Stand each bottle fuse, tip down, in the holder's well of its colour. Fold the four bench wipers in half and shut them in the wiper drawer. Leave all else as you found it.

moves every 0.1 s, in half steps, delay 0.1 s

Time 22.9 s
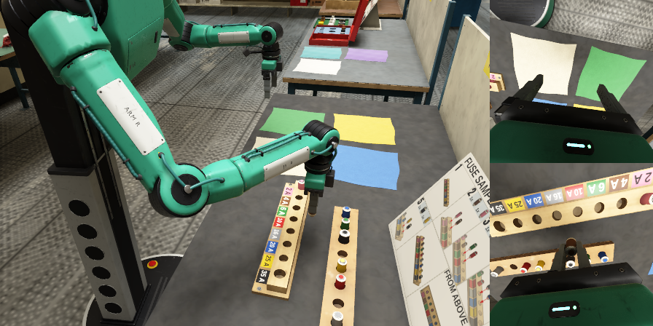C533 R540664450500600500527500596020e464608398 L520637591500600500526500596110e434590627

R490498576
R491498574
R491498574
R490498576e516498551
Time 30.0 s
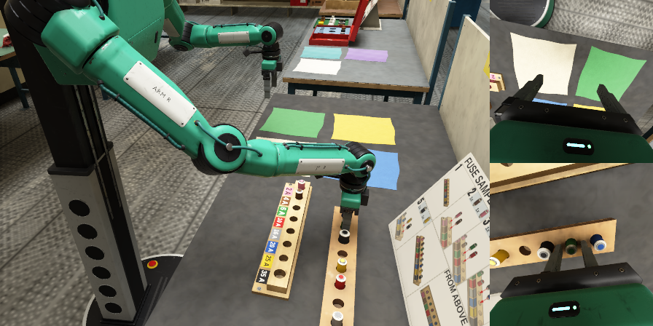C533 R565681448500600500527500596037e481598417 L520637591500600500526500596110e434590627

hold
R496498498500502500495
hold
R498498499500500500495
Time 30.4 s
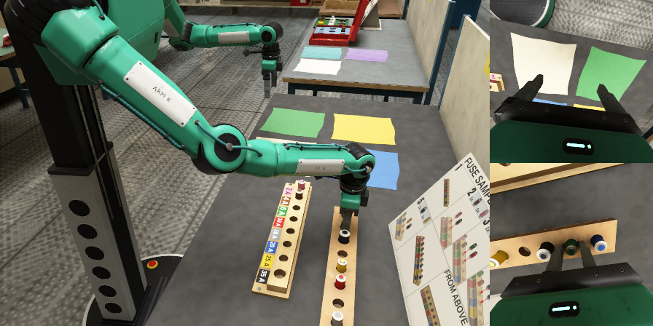C533 R565682448500600500528500596032e481598417 L520637591500600500526500596110e434590627

hold
R498496499501500498495
hold
R497498496500500500495
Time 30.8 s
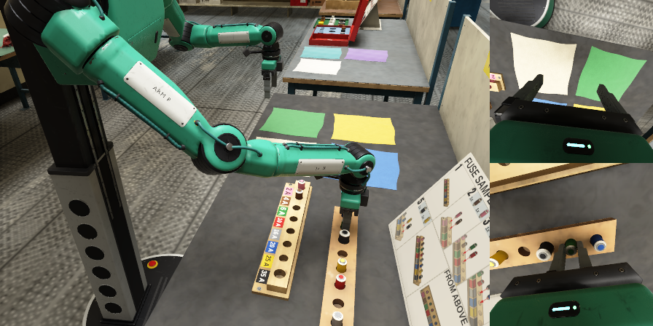C533 R565681448500600500527500596023e481598416 L520637591500600500526500596110e434590627

hold
R496498498500500500495
hold
R496498498500500500495
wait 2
R498482499
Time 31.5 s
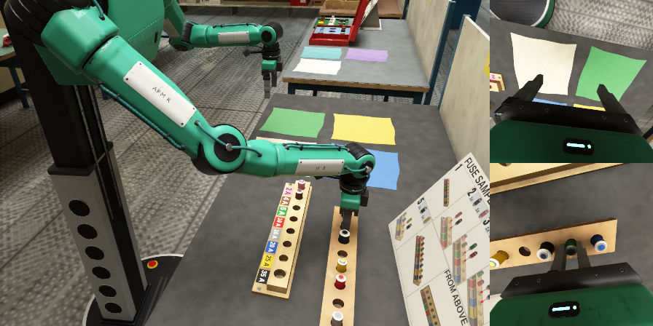C533 R565681448500600500527500596020e481598417 L520637591500600500526500596110e434590627

R498464499e505494482
R498448499
R494440499
R487440504500498500500
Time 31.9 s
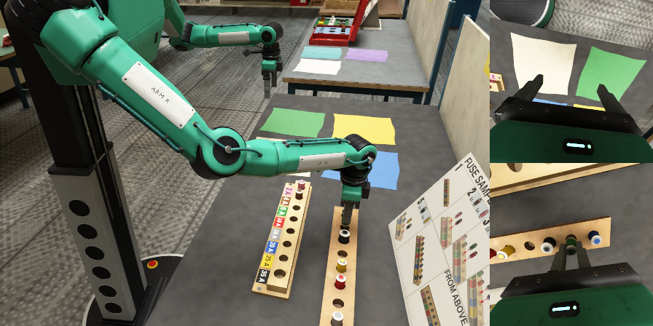C533 R565672448500600500527500596020e480598411 L520637591500600500526500596110e434590627

R476448512
R460464522
R448480532
R438494538
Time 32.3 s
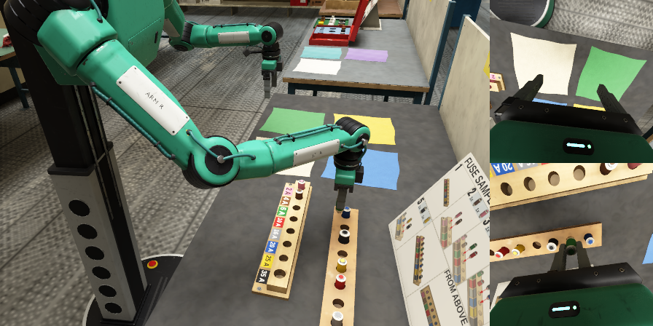C533 R557664453501600500526500596020e476602407 L520637591500600500526500596110e434590627

R434498541
R433500540
R433498540
R432498541e470520501
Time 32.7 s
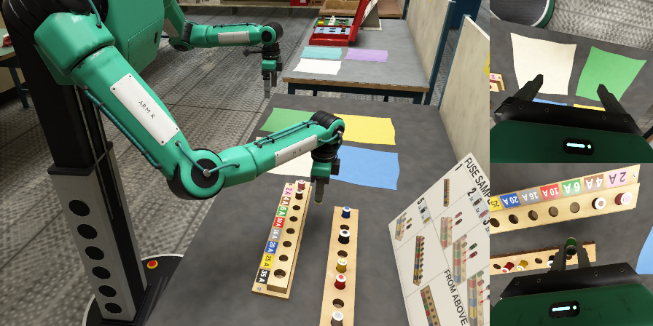C533 R543664461500600500526500596020e468608406 L520637591500600500526500596110e434590627

R437502540
R452516527
R471528517
R488532505
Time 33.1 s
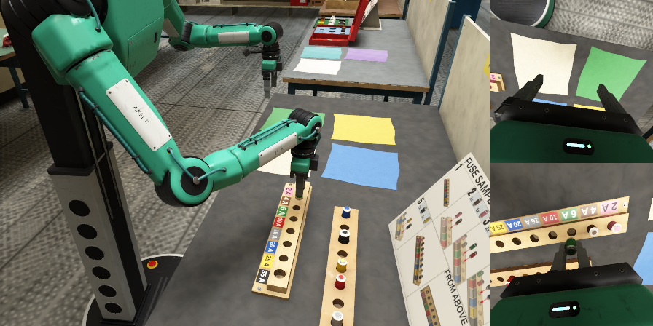C533 R533667468500600500527500596020e462611407 L520637591500600500526500596110e434590627

R496528500
R496516498
hold
R498498499
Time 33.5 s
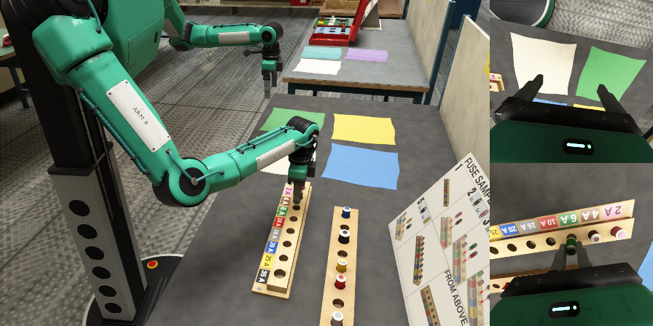C533 R533671468500600500526500596020e462612408 L520637591500600500526500596110e434590627

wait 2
R498500499
R498502499
R498506499
R498506499
